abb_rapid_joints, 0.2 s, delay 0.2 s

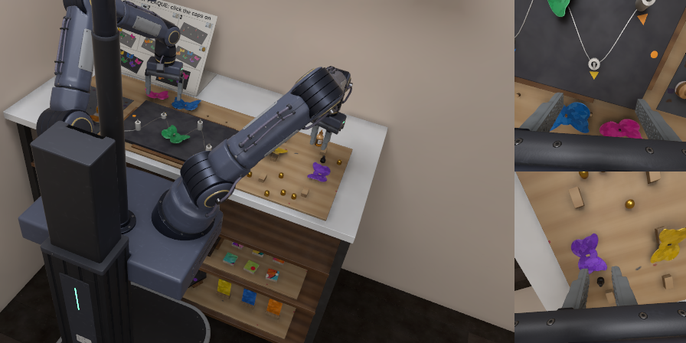R joints 39 28 28 86 -35 68 12, 474 -399 980, 0 0 -100, 22 98 0, 29. L joints -8 40 1 86 -25 61 35, 523 162 942, -2 1 -100, -21 98 2, 96. Torso joints 523. Base. Camera -795 -530 1905, 74 18 -65, 34 -93 13
T_ROB_R: MoveAbsJ [38.5,27.5,28.1,86.3,-34.8,67.7,12.0], vmax, fine, tool0;
T_ROB_R: g_MoveTo 29.4;
T_ROB_L: MoveAbsJ [-7.7,40.4,1.5,85.8,-24.6,60.7,35.0], vmax, fine, tool0;
T_ROB_L: g_MoveTo 96.1;
Set_torso [522.8];
Set_base [0.0,0.0,0.0];

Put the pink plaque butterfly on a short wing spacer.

T_ROB_R: MoveAbsJ [38.6,27.5,28.1,86.4,-34.8,67.6,12.0], vmax, fine, tool0;
T_ROB_L: MoveAbsJ [-2.4,49.2,-1.6,67.1,-21.7,67.2,41.3], vmax, fine, tool0;
